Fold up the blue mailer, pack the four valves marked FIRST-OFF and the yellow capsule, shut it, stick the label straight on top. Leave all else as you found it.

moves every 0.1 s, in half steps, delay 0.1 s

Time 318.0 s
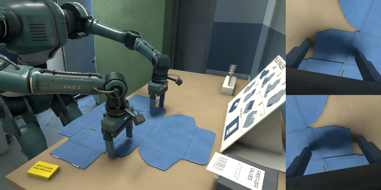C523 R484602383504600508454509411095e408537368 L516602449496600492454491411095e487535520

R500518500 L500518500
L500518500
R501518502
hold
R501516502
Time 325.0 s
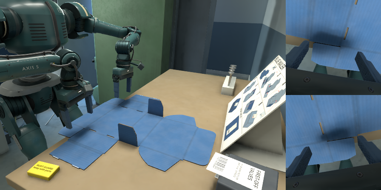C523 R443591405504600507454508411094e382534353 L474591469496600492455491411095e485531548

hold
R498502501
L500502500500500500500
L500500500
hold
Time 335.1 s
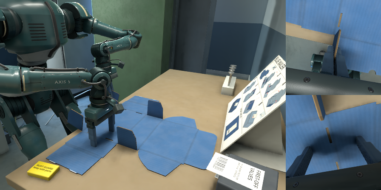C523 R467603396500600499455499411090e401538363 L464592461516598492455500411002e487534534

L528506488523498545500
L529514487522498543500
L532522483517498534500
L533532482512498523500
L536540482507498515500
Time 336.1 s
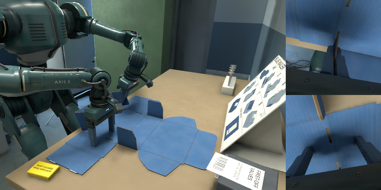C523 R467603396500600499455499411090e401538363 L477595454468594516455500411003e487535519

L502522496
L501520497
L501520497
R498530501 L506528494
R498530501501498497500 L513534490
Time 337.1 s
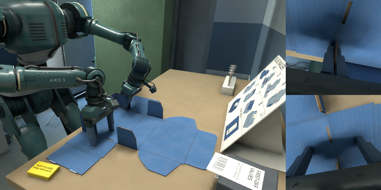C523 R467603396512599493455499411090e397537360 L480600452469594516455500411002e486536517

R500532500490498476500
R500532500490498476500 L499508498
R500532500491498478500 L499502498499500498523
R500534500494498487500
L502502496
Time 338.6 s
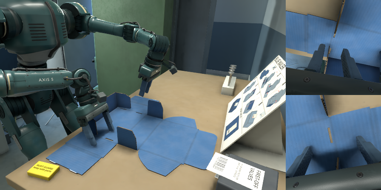C523 R467602396535592482455499411090e391539358 L503579441476596512455500411034e486523503

L552540477
L522522491
hold
L502504496499502498500
hold
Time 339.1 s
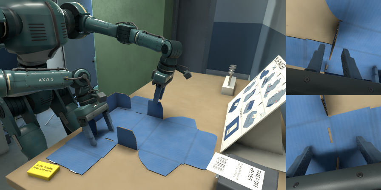C523 R467602396535592482455499411090e391539358 L515584436481598509455500410034e481523491

hold
L502504499
hold
L502512499
L502530499
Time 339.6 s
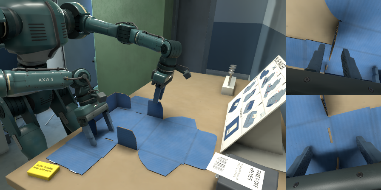C523 R467602396535592482455500411090e391539358 L515584436482598509455500411034e482523491

L499544498
L496550500
L494542501500500500466
hold
L502508499
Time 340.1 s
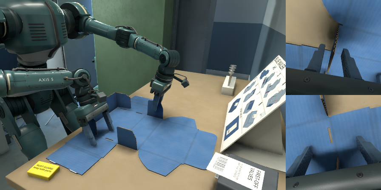C523 R467602396535592482455500411090e391539358 L513593436481598509455500411034e480528491

hold
hold
hold
hold
hold
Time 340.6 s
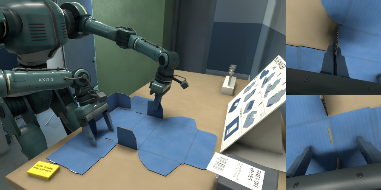C523 R467602396535592482455500411090e391539358 L513594436481598508455499411002e480528491

L504500502500500496500
L499496503495500484500
L496494505490500476500e535492579
L494492506484500467500
L491490508482500459500
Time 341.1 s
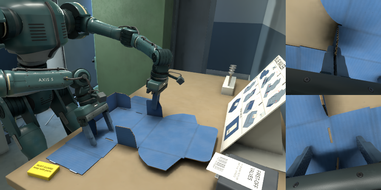C523 R467602396535592482455500411090e391539358 L512593436493600503455499411002e484528500

L486492508479500454500
L483494511479500454500
L481500512479500454500
L480506510480502456500
L474514511484502470500
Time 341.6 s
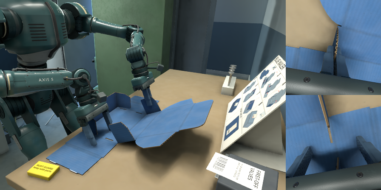C523 R467602397535592482455500411090e391539358 L507590439534593483455500411002e489527521

L469524515
L461536517503500505500
L457546517507500512500e498510504
L455552519511502517500
L459558518511502521500
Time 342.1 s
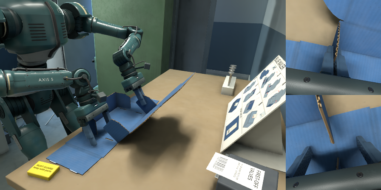C523 R467602397535592482455500411090e391539358 L501592442544587478456500410003e489529526

L463560516512502523500
L471554511509502518500
L473554510509502518500
L484542505
L492532503504504510500
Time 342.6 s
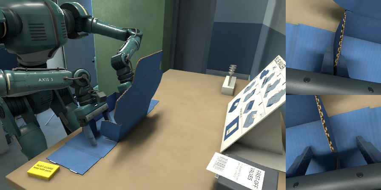C523 R467602397535592482455500411090e391539358 L495599445536592483456500410003e488531526

hold
hold
L499524498502502499500
L499526498499502494500
L499526498496502490500
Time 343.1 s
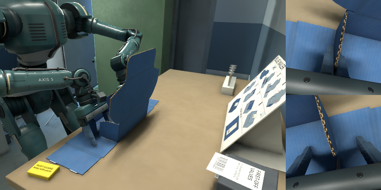C523 R467602397535592482455500411090e391539358 L494600445537591481456500410003e488532527

L499524498497502492500
L501522497
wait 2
R501526497 L501522497499502498500
R501518494500500496460
R503516493500500496460
R503516493500500496460 L501522497501502497500
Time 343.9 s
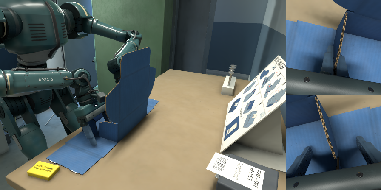C523 R467602396535592482455500411085e391539358 L494601445542588479456500410003e487534528

R503516498501500497460
R503518498499500498460
R503518498499500498460
R503518498499500498460
R502518496499500498460
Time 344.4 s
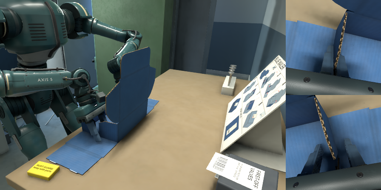C523 R467602396536592482456500410040e391539358 L494601445542588479456500410003e487534528

R502516496501500497464
hold
R502518496
hold
hold
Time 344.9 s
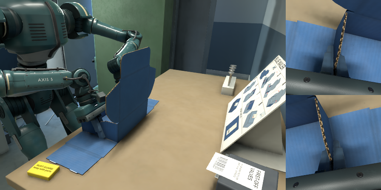C523 R467602396536592482455500411003e391539358 L494601445542588479456500410003e487534528

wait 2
R502528496
R502536496
R502538496
L501520497499502498523
R500538496 L501510497
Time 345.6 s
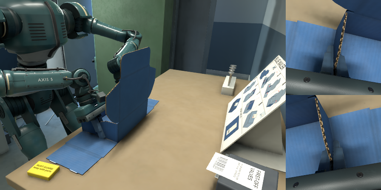C523 R467602396536592482456500410003e391539358 L494601445542588479456500410003e487534528

L500498496
L501496497
hold
R500536496499500498500 L503502498
hold
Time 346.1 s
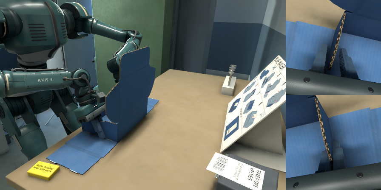C523 R467602396536592483456500410003e391539358 L494600445542588478455499411026e487534528

hold
hold
hold
L505506497
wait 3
L499478498506500510500e507476496
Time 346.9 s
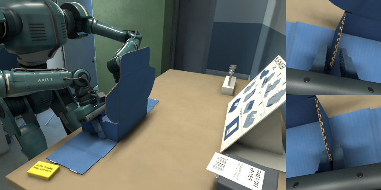C523 R467602396536592482456500410003e391539358 L494600445543588478455500411026e487534528

L496450500511500521500e511458495
Re499508503 L494434501512498528500
L495434503513498529500
L494434501514498527500
L494438506511500526474
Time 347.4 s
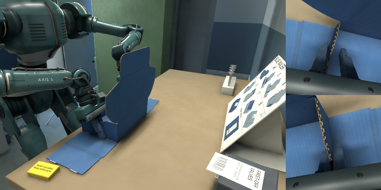C523 R467602396536592482456500410003e391539358 L493588446527595486456499410026e489526527

L506458532499502524500
L520478563486502523500
L527500585474502523500
L530512590470504523500
L533524590468504525500e454506630
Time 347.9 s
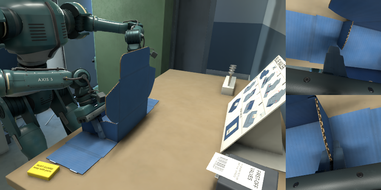C523 R467602396536592482456500410003e391539358 L494578457506598480455485412000e488523543

L538530587467504527500e448508613
L540534583467504527500e449512588
L539536582469504526500e453512569
L539540582469504526500e462514549
L538546576468504525500e475520527
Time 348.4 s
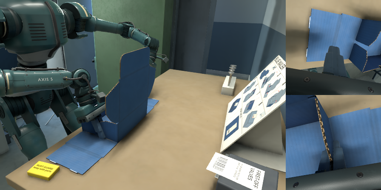C523 R467602396536592483456500410003e391538358 L503585480483586453460450423000e475525570

L526568552473504521500
L513584525481504514500
L503562505491502508500
L502526499
L502504496500500500500
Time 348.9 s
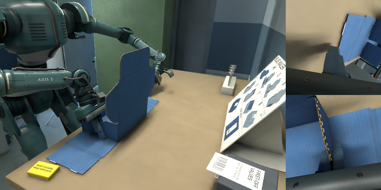C523 R467602396536592482456500410003e391538358 L509600492469571437468429437000e472533571

hold
hold
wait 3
L503500498
hold
hold
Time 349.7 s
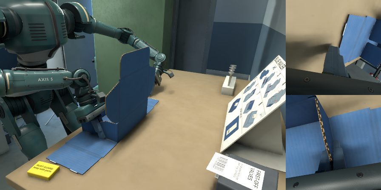C523 R467602396536592483456500410003e391538358 L509600492469571436468429437000e472533571

hold
R500534496506500494500
R501532494512500493500 L501504497
R501530494515500491500
R501528494515500491500 L499502494
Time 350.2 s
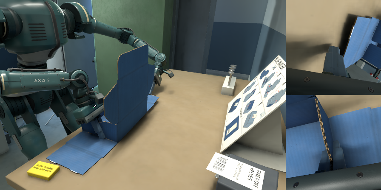C523 R467602396538592488456507411003e389538357 L509600492469571436468429437000e472533571

L493502478
L485502460
R501528494 L479502452
L480502453
L488502470
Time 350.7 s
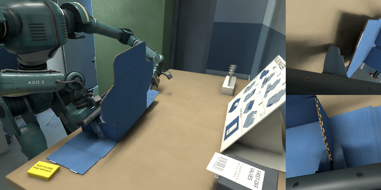C523 R467602396541591493456513411003e385539356 L505600484469571436468429437000e473534570

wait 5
L502504499
hold
hold
hold
R500532496494502501500 L493484481495500503500
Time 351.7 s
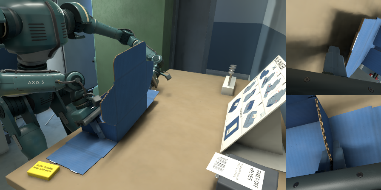C523 R467602396541591493456513411003e385539356 L504600482469571436468429437000e474535569

R501534497486502504500 L485466465492500505515
R501536497483500506500 L486454462493500504500
R501536497484500505500 L489454467497500502530e507482500
R501536497490500504500 L488454465
L484454458500500500528
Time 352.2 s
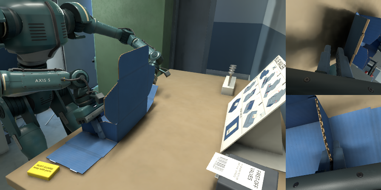C523 R467602396537592484456503410003e390539357 L500591475467567433470426440017e474533569

L480460449
L475468440500500500525
L473482434
L472494433499500503512
L472504433
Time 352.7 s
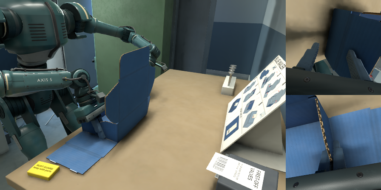C523 R467602396536592483456501410003e391539358 L494582463468567433470426440060e478531565

L472506435500500500496e520504457
L476510442507500496500
L478512450516500492496
L484514458529502487500
L487518468542502481497
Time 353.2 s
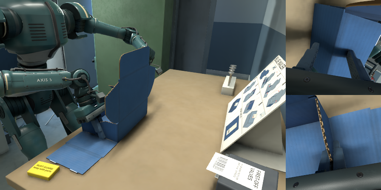C523 R467602396536592483456501410003e391539358 L487583448469571437469430436058e483532554

L495520480551500476500
L497520488555498475495
L499524491557498474500e520458396
L500524493551500473495
L506526494537498465500
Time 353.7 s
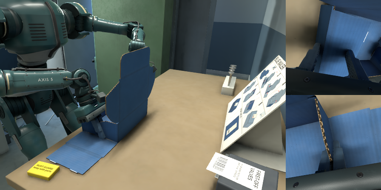C523 R467602396536592482456500410003e391539358 L485587444488596475458472414052e490522532

L510530494520498457494
L516534495499498453500
L516536492483500454494
L516536495477500455500
L511536495480500461500e499522506
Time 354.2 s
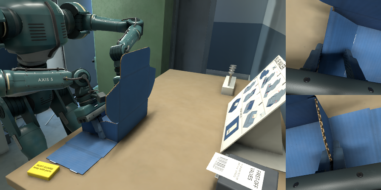C523 R467602396536592482456500410003e391539358 L488592445526596488456501410042e490518521

L506530499487500475500
L506524501494500490495
L506518506
L507514507501500502490
L508506514503498501488
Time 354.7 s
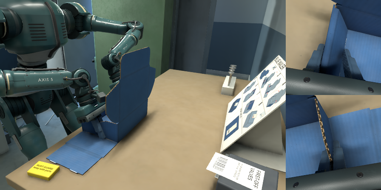C523 R468602396536592482456500410003e391539358 L489596444544587477455499411037e490522523

L507500512501500502490
L508500509503500501490
R500536496 L507504507503498501490
L507506507504498500490
R500536496497502499500 L506506506504500500490
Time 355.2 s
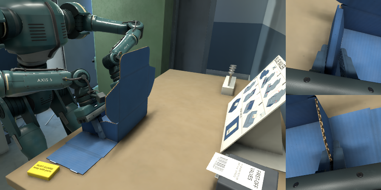C523 R468602396536592483456501410003e391539358 L490596446543587477455498410024e490521525

L506506506504500500490
L505506504504500500490
L505506504504500500490
hold
hold
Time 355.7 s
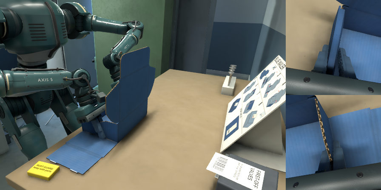C523 R468602396536592483456500410003e391539358 L490596447543587476455498411020e490522526

hold
L501504494506498501515
L499504487508498505500
L496512486510500513500
L497522492513500520500
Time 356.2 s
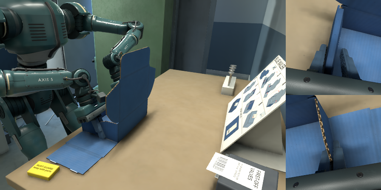C523 R468602396536592482456500410003e391539358 L489596446542588478456499410033e490522524

L499528498515500524500
L497526499515500524500e499498484
L499518498512500516500
L502510499508500509495
L506504501
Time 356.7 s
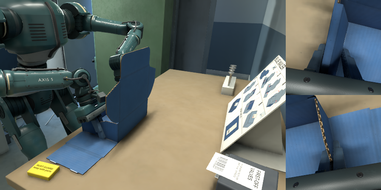C523 R468602396536592482456500410003e391539358 L488601446526596489456502410035e490522520

L509502506503500501490
L511500510502500499490
L511500514
L512502511
L510502508
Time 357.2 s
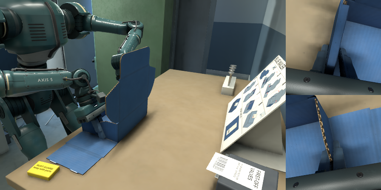C523 R468602396536592483456501410003e391539358 L489601447524596489455501411023e490521522

L510502508504498500477
hold
hold
hold
hold
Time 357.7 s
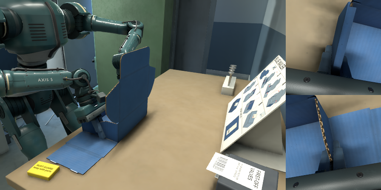C523 R468602396536592483456500410003e391539358 L489600448523597489456501410009e490521523

hold
L505502497494500487508
L506502494487500475500
L505502492485500472500
L503506493487500475500
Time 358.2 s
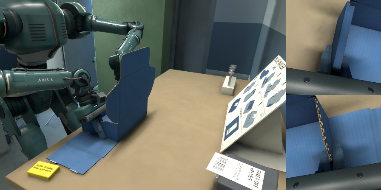C523 R468602396536592482456500410003e391539358 L490600448534593484456501410009e490522524

L497518495493500488508
L492530498e499510494
L492536498e497514488
L493538497499502494500
L498536497494502487500
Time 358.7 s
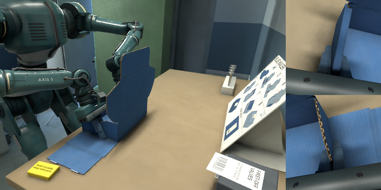C523 R468602396536592482456500410003e391539358 L491600448539590481456500410010e490522524

L501534494492500484500
hold
L500534496493502485500
hold
hold
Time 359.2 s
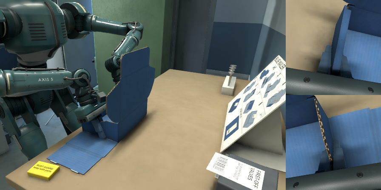C523 R468602396536592482456500410003e391539358 L492600447542588479456500410010e490523525

R501518497499502498523 L500520496499500494490
R502502499 L501506494500500500500
R502498499 L501502494
R500490500502500499500
R497456502505500508500
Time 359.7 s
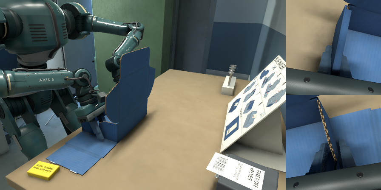C523 R468602396535592482455500410026e391539358 L492600447541589479456499410009e490523525

R497418502511498521500e519450493
R496396505515498528500e527440495
R496398505515498528500e528446499 L504504502
R513428506517498516500 L523504514
R535462504518498503474 L546504528
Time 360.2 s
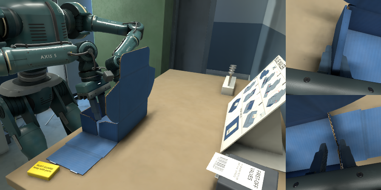C523 R467580397518598493457501410026e395529357 L492600447542588479456499410009e490523525

R552492503524498497500 L557504535
R559504501527498495500 L558502537e500484538
R556514491531498493500 L558502537
R548518482530496491500 L558502537
R531524467530498491500 L556504538
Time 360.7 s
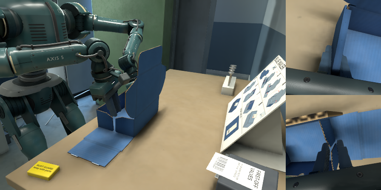C523 R480579397520597516459524412012e399530359 L506600456542588479456499410009e490520534

R516526457530498491500 L555502536
R503528451530498491500 L557502535501500497500
R498528452530498491500 L557502535
R495530454530498491500 L557502535
R495532458530498491500 L555502536e495494519
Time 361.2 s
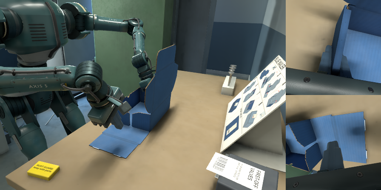C523 R483586386527586543464550421000e393537358 L520600465541589479456499410009e489518543

R496540467530498491500 L555502536e495490519
R498548478528498492500 L553502533
R498558489521498496500 L533502519
R501554497514498496500 L513502506
R501536502 L503502501
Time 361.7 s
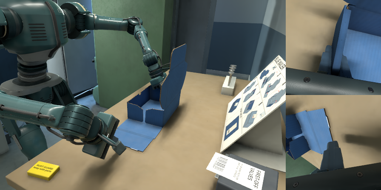C523 R482597380530572563469570435000e392545361 L532600472542589479456499410009e488517547

hold
R500502500 L500502500
hold
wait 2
R502500503 L500502500494500501500
R505500504 L501500502486500504500
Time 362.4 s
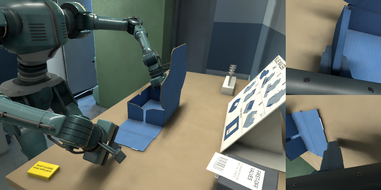C523 R482600380531571564470571436000e393547363 L532600472542588479456499410009e488517547

R506500506 L501498502483500506500
R507500507 L501496502484502505500
R514500522 L500496500490500504500
R520500539
R522500547e517502508 L499498498498500501500
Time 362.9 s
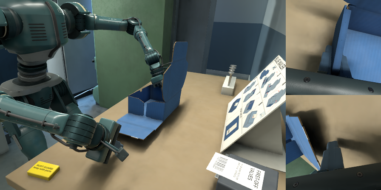C523 R484600382531571564469571436000e395548364 L532599472538587470457488411009e486518552

R522498547e516498507
R523482545506500499500 L500504500505500497500
R522464543511500495515 L501508497510500494500
R517454534 L500512496515500493500
R513450529503500498530 L500514496515500491500
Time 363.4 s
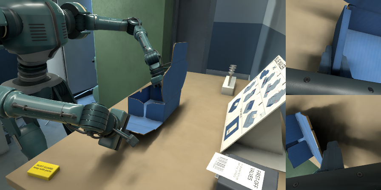C523 R490597394532568566470573439000e398548366 L532600472539588473456491410009e487518550

R517450532 L499514498
R522452538500500500527
R526458550 L500512500500498496500
R528468556500500500524
R530480564
